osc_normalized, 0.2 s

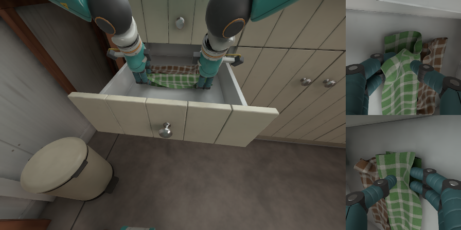R 559 -52 664, 52 0 -85, -85 -2 -52, 19, tips 0 -19 146, 12 17 147, -12 17 147. L 565 155 663, 53 0 -85, 85 -1 53, 19, tips 0 19 145, 12 -17 147, -12 -17 147. Base. Head 7 49. Camera 172 9 895, 66 8 -75, 12 -99 0

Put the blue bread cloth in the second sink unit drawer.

[0.000, 0.000, 0.000, 0.000, 0.000, 0.000, 0.71, 0.000, 0.000, 0.000, 0.000, 0.000, 0.000, 0.000, 0.000, 0.000, -0.006, -0.001, 0.001, 0.000, 0.000, 0.000, 0.71, 0.000, 0.000, 0.000, 0.000, 0.000, 0.000, 0.000, 0.000, 0.000, 0.000, 0.000, 0.000, 0.000, 0.000]
